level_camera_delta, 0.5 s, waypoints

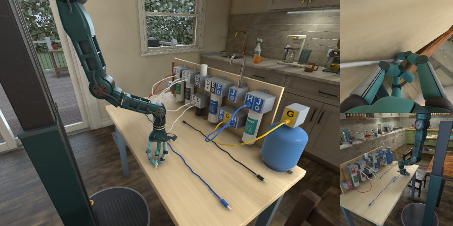R -61 569 594, -5 72 -69, -5 -70 -72, 22, tips 0 29 107, 11 6 151, -14 8 153. Base. Camera 579, 0 46 89, 100 0 0

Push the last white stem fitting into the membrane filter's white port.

R511459513500490500497t500500500i478487483m523487484 B500500500
